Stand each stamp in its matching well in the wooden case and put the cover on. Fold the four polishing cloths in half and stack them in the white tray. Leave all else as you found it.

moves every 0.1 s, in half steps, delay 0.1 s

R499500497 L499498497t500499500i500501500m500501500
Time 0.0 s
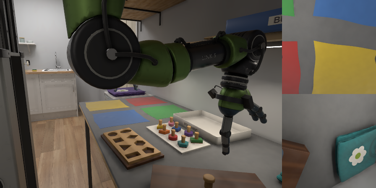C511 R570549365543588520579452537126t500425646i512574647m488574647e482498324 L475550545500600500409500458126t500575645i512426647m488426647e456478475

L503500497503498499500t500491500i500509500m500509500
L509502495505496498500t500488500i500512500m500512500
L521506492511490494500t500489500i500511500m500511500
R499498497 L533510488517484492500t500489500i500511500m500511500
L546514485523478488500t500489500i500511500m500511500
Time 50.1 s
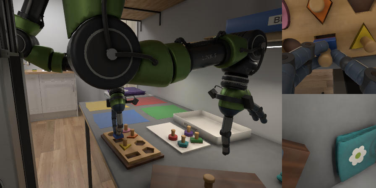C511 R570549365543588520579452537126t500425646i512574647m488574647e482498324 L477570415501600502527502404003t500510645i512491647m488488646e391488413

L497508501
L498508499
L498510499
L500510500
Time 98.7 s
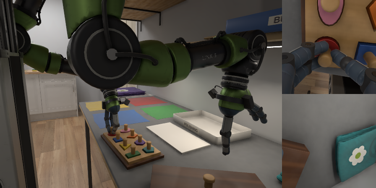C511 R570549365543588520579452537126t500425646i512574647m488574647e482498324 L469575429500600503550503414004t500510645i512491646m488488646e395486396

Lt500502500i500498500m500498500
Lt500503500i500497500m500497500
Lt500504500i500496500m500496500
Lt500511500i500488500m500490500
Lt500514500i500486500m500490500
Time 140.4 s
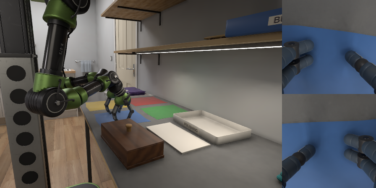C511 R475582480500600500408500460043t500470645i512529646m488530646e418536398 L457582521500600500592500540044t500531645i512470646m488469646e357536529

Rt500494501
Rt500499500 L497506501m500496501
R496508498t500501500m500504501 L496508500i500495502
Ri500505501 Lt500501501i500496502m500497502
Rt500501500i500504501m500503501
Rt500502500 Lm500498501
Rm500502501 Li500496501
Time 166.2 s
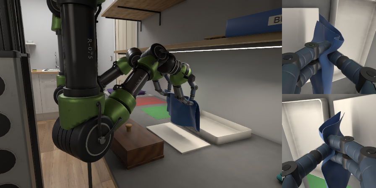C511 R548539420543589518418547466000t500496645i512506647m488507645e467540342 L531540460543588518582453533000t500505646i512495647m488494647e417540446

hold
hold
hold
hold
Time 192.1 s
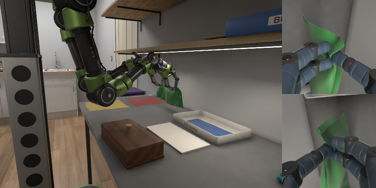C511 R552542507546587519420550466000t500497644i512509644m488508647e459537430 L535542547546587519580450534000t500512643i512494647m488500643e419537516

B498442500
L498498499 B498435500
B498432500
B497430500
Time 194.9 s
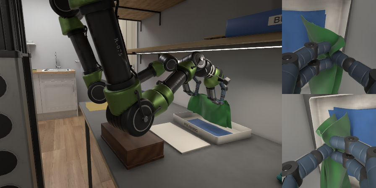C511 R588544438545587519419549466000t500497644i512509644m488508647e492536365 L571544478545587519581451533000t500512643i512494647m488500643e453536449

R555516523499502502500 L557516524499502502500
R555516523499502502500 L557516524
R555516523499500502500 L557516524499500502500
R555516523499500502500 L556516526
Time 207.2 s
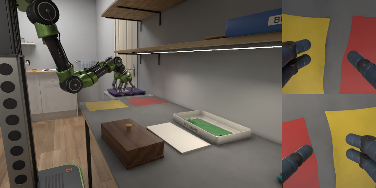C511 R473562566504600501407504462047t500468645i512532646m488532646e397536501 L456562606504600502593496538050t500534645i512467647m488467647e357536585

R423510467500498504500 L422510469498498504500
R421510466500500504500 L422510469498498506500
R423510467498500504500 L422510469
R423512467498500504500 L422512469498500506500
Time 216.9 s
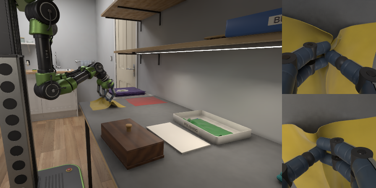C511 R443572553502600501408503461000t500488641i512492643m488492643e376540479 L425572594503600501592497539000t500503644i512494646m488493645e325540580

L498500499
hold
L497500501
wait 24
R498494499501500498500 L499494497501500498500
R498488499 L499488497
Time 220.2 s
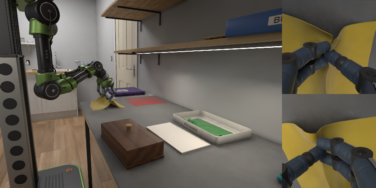C511 R443569553505600502408505461000t500488641i512492643m488492643e376540478 L425569594505600502592495539000t500503644i512494646m488493645e324540580

R496454498501500494500 L499454497
R498454499501500494500 L499452497503500493500
R498454499503500493500 L499454497503500493500
R498456499503500493500 L499454497503500493500
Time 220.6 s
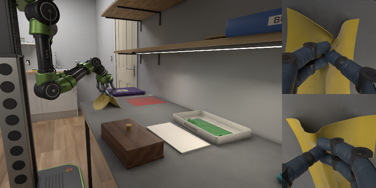C511 R443561553508600503408509461000t500488641i512492643m488492643e377540479 L426562594509600503592491538000t500503644i512494646m488493645e325540580

R498454499503500493500 L499454497503500493500
R501454498503500493500 L501454498503500493500
R504454500503500493500 L503454499503498493500
R506456501503500493500t500495504i500508504m500508504 L506456501505498493500
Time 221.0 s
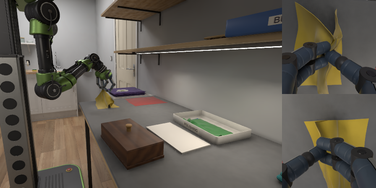C511 R443554553513599505409514462000t500488641i512492643m488492643e377540480 L426554594513599505591486538000t500503644i512494646m488493645e326540581

R506468502t500496504 L506468501
Rt500498503i500511503m500511503
R500494500t500502502
Rt500504501i500505501
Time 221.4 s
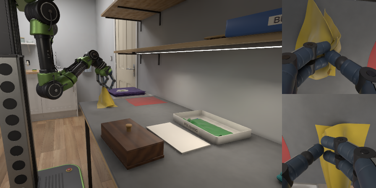C511 R444549554515599506409516462000t500484645i512501646m488501646e378540481 L427550594515599507591484539000t500503644i512494646m488493645e328540581

Rt500505500
Rt500506500
Rt500506499
Rt500505500
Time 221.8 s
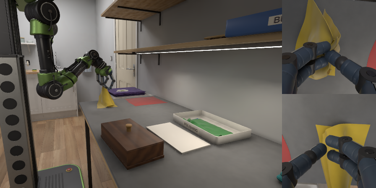C511 R444549554515599506409516462000t500490646i512504647m488504646e378540481 L427550594515599507591483539000t500503644i512494646m488493645e328540581

Rt500507497i500494498m500495498
Rt500515492i500488494m500488494
Rt500520487i500483490m500483491
Rt500516491i500487493m500487494
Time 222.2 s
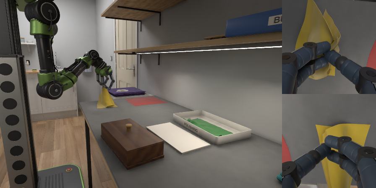C511 R444549554515599506409516462000t500496644i512502646m488502645e378540481 L427550594515599507591483539000t500503644i512494646m488493645e328540581

Rt500508496i500493497m500493497
Rt500501500i500499500m500499500
Rt500497501i500502501m500501501
Rt500496501i500504501m500504501 L498500499
R499502502t500484502i500517502m500517502 L498502499
R499508502499502502500t500470502i500525502m500526502 L496506500499500502500
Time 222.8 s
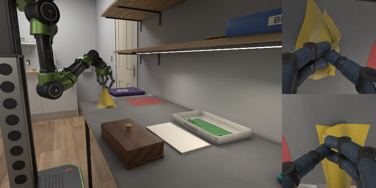C511 R444549554515599506409516462000t500493644i512504646m488503646e378540481 L427550594515599507591483539000t500503644i512494646m488493645e328540581

R498516504498504504500t500468501i500529501m500529501 L493510501
R500520504498506506500t500477499i500522499m500522499 L492514503498500504500
R500524504497506507500i500517499m500517499 L492518503
R502526505499506508500i500510499m500510499 L492518503498500504500
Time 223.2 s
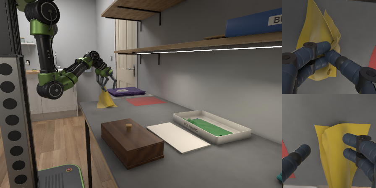C511 R444552554513599505408514464055t500461646i512532647m488532647e379540482 L426552594514599506591485539000t500503644i512494646m488493645e327540581

R500528504499508508500t500499500 L492520503498500504500
R500528504499508506500 L492520503
R499526506498508506500 L492520503498500504500
R501528507497506507500 L490520502498498504500
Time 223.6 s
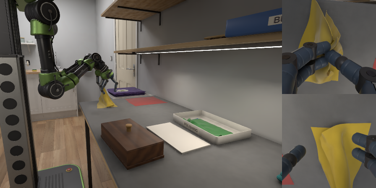C511 R444557555509600504406510467064t500459645i512540647m488540647e379540483 L425555595512599506591487539000t500503644i512494646m488493645e325540580

R501528507497506507500 L490520504498498504500
R502528505497506507500 L491520505498500504500
R500528504499506508500 L491520505498500504500
R500526504499508508500 L492518503498500504500
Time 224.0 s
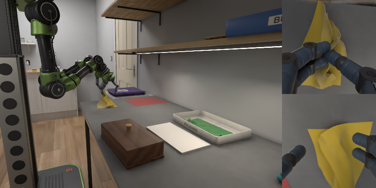C511 R445561557505600501405505471064t500459645i512540647m488540647e381540485 L424558596509599505591489540000t500503644i512494646m488493645e324540580

R499528506499508508500 L492518503498500504500
R499526506498506506500 L492518503
R499524506498506506500 L492516503498500504500
R500518504 L493514501
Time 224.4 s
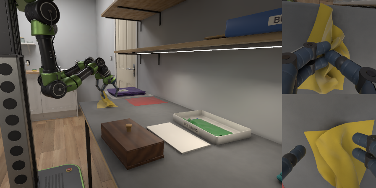C511 R445566558501600500403501474064t500459645i512540647m488540647e382540486 L423562596508600504591492540000t500503644i512494646m488493645e323540580

R499512502498504504500 L496510500
R500508500 L496506500
hold
hold
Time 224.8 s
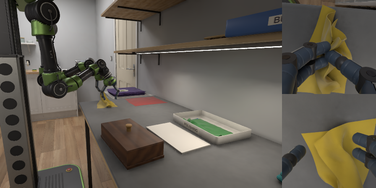C511 R445568558499600499403498476064t500459645i512540647m488540647e382540487 L422563597506600503591493540000t500503644i512494646m488493645e322540580

hold
hold
R497510501t500498500i500502500m500502500
R495522502
R494532504
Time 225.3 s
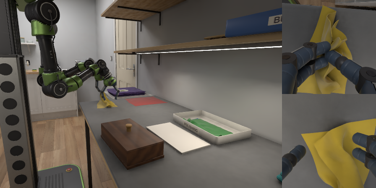C511 R445569558499600499403499477066t500458645i512541647m488541647e382540487 L422563597506600503591493540000t500503644i512494646m488493645e322540580

R492536503
R494534504
R492534503
R494530504503500499500
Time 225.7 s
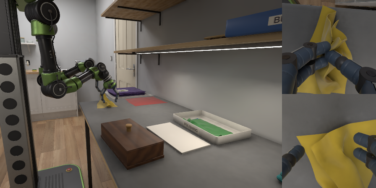C511 R444575559498600499403498477068t500457645i512542647m488542647e381540486 L422563597506600503591493540000t500503644i512494646m488493645e322540580

R494528504
R497522503
R497516501
hold
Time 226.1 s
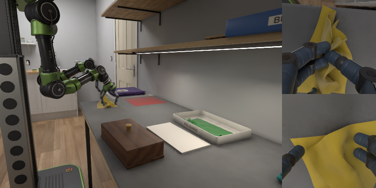C511 R443580560499600500403499477068t500457645i512542647m488542647e380540485 L422563597506600503591493540000t500503644i512494646m488493645e322540580

R498504499
hold
hold
hold
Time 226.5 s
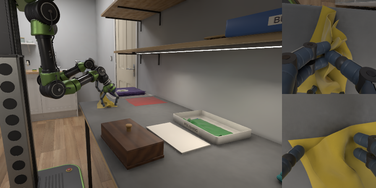C511 R443581560499600500403499476068t500457645i512542647m488542647e380540485 L422563597506600503591493540000t500503644i512494646m488493645e322540580

hold
R498500499
R498502499
R498504499
R498504499
R498504499
R498504499
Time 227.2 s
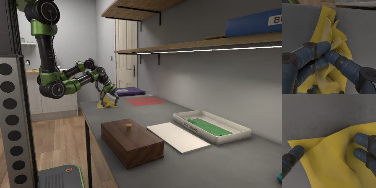C511 R443581560499600500403499476068t500457645i512542647m488542647e380540484 L422563597506600503591493540000t500503644i512494646m488493645e322540580

R498506499
hold
R498506499
hold
hold
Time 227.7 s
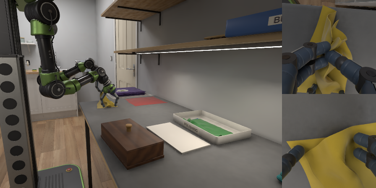C511 R443582560499600500403499477068t500457645i512542647m488542647e380540484 L422563597506600503591493540000t500503644i512494646m488493645e322540580

Rt500496501i500505500m500504500
R498504499t500485501i500515500m500512500
R498502499t500473499i500526499m500520500
Rt500464497i500533497m500525500
R499502497t500465492i500530495m500518500
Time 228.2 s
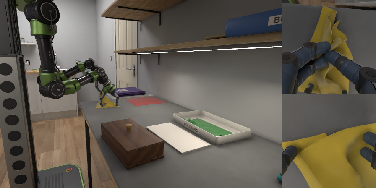C511 R443582560499600500403499477111t500435646i512565647m488559647e380540484 L422563597506600503591493540000t500503644i512494646m488493645e322540580

Rt500478494i500515498m500513500
Rt500495499i500501501m500511498
R496500498t500507504i500494503m500509498
R498502499t500511505i500494503m500505499
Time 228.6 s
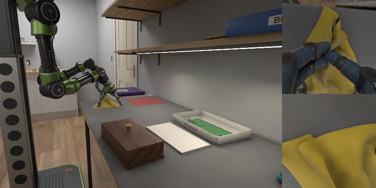C511 R443582560499600500403499477126t500415641i512579645m488574647e380540484 L422563597506600503591493540000t500503644i512494646m488493645e322540580

R498502499m500499500
R498504499
Rt500504502m500497501
R496504498i500497501
Rt500504502
Rt500505502i500496501
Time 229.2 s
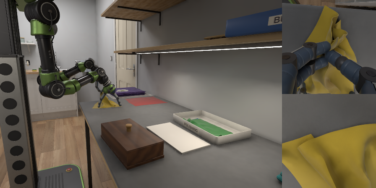C511 R443582560499600500403499477126t500423645i512575646m488575647e380540484 L422563597506600503591493540000t500503644i512494646m488493645e322540580

R496502498m500499500
R494502498t500505502i500496501
Rt500505502m500499500
Rt500505502
hold
R496504498
hold
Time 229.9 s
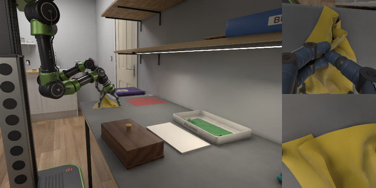C511 R443582560500600501403500477126t500425645i512574646m488574647e380540484 L422563597506600503591493540000t500503644i512494646m488493645e322540580

R494502498
hold
Rt500505502
R494504498
hold
R494502498i500499501
hold
Rt500503501i500500501
R494504498i500501500
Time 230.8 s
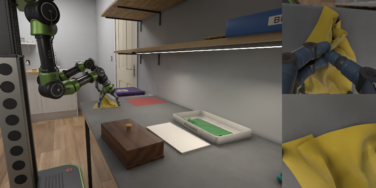C511 R442582560499600500403499477126t500426646i512572648m488574647e380540484 L422563597506600503591493540000t500503644i512494646m488493645e322540580

hold
Ri500502499
Rt500502501
Ri500502499
Rt500502501i500502499
hold
R496502498500500500500t500502501
R496498498500500496500
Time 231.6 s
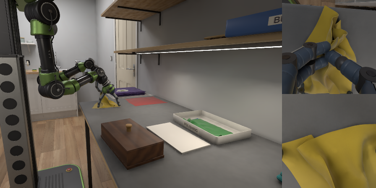C511 R442582560499600500403500477126t500425646i512574647m488574647e379540483 L422563597506600503591493540000t500503644i512494646m488493645e322540580

R494498498501500492500
R493498497502500490500
R488500497502500490500t500499500
R484502496t500498499
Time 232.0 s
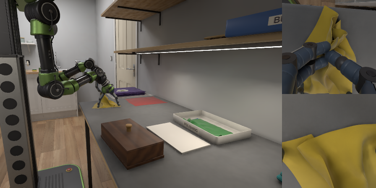C511 R442582560503600501403503477126t500427646i512574647m488573647e379540482 L422563597506600503591493540000t500503644i512494646m488493645e322540580

R480504496m500501500
R480506496
R478504495
R478504495
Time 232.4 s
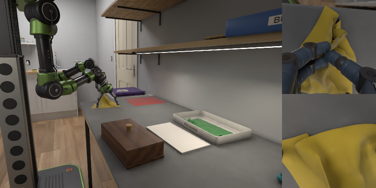C511 R439581559505600501403505476126t500425646i512573647m488574647e378540480 L422563597506600503591493540000t500503644i512494646m488493645e322540580

R477504497
R477504497i500502499
R477504497
R478502495
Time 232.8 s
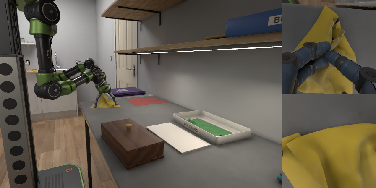C511 R436581559505600501403505476126t500425645i512574647m488574647e377540479 L422563597506600503591493540000t500503644i512494646m488493645e322540580

R478504495
R478504495
R478504495
R478502495i500501500m500502499
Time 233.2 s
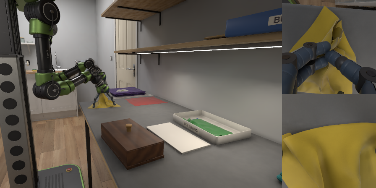C511 R433581558505600501403505477126t500425645i512574646m488573647e376540477 L422563597506600503591493540000t500503644i512494646m488493645e322540580

R477502497
R477504497
R482504497m500502499
hold
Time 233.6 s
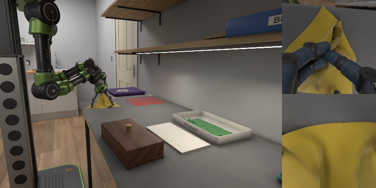C511 R430581558505600501403505476126t500425645i512575646m488574646e375540475 L422563597506600503591493540000t500503644i512494646m488493645e322540580

hold
hold
hold
R496502498502500501500i500500501
R498502499500500504500
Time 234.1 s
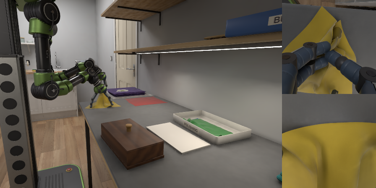C511 R429581558504600501403504476126t500425645i512574647m488575646e375540475 L422563597506600503591493540000t500503644i512494646m488493645e322540580

R500502500499500508500m500499500
R502502501497500512500m500499501
R503500499497500512500i500500499
R502500501497500512500
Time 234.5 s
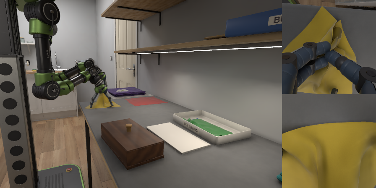C511 R429582558498600500403498476126t500425645i512574647m488575646e376540477 L422563597506600503591493540000t500503644i512494646m488493645e322540580

R500500500498500510500
R500504500
R502504501
R506504502
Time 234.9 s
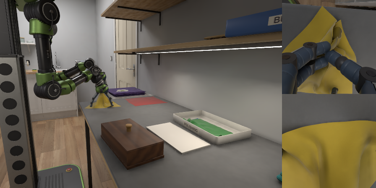C511 R429581558495600499403495477126t500425645i512574646m488574647e377540479 L422563597507600503591493540000t500503644i512494646m488493645e322540580

R509504504
R513504505
R515502506
R515502506
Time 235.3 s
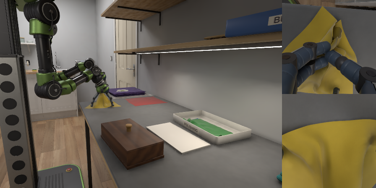C511 R431581559495600499403495477126t500426646i512574646m488574647e377540480 L422563597507600503591493540000t500503644i512494646m488493645e322540580

R515504506
R515504506
R513504505
R513502505t500498500
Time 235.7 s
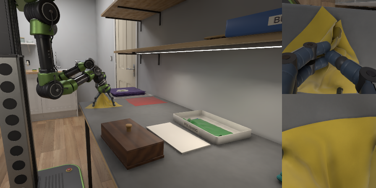C511 R434581560495600499403495477126t500426646i512574646m488574647e379540482 L422563597506600503591493540000t500503644i512494646m488493645e322540580

R513502505
R515504506t500498499
R513504505
hold
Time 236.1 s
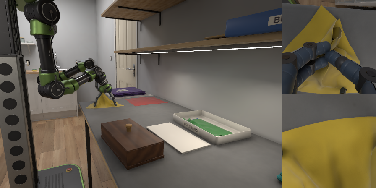C511 R436581561495600499403495477126t500425646i512574646m488574647e380540484 L422563597506600503591493540000t500503644i512494646m488493645e322540580

hold
hold
hold
hold
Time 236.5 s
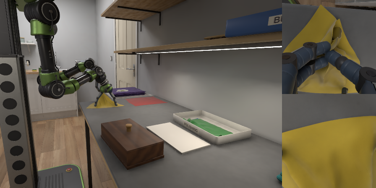C511 R436581561495600499403495476126t500425645i512574646m488574647e380540484 L422563597506600503591493540000t500503644i512494646m488493645e322540580

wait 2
R501498498
R501492498
R501486498
R498480499t500505500i500495500m500495500
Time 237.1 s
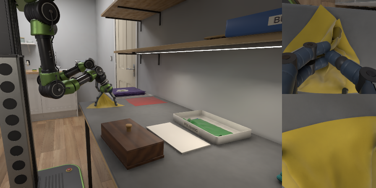C511 R437581561494600499403494476126t500424645i512574646m488574647e380540485 L422564597506600503591493540000t500503644i512494646m488493645e322540580

R498476499t500513500i500487500m500488499
R498476499t500513500m500489499
R498478499500498500500t500512500i500489500m500490499 L499500497
R498480499t500512500i500489500m500488500 L499502497
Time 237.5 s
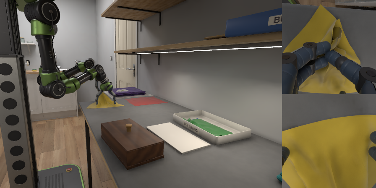C511 R436577561494600499403494476107t500438645i512561647m488562646e380540485 L422563597506600503591493540000t500503644i512494646m488493645e322540580

R498484499500496500500t500512500i500488500m500487500 L501504498499500502500
R498488499t500512500i500488500m500487500
R498490499501496498500t500512500i500488500m500488500 L498504499
R496492498501496498500t500503500i500498500m500497500
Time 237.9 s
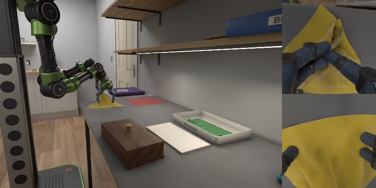C511 R436575561494600499403494475079t500452645i512547647m488547646e381540485 L422564597506600503591494540000t500503644i512494646m488493645e323540580

R496494498501496498500t500512500i500491500m500491500 L498504499497500501500
R496496498501496498500t500501500i500499500m500499500 L499504497
R496496498499496497500t500511499i500491500m500491500 L499506497499502502500
R496498498499494497500t500499500i500499500m500499500 L499506497499502502500
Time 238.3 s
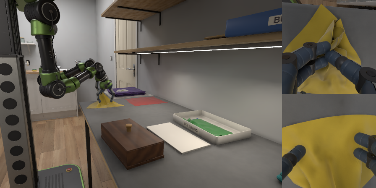C511 R436574561495600499404495472067t500458646i512542647m488542647e380540485 L422565596505600502592495540000t500503644i512494646m488493645e323540580

R496500498501494498500i500499500 L499506497
R496502498501494498500 L499504497
R496502498501496498500 L499504497499500502500
R497504497501496498500 L499504497
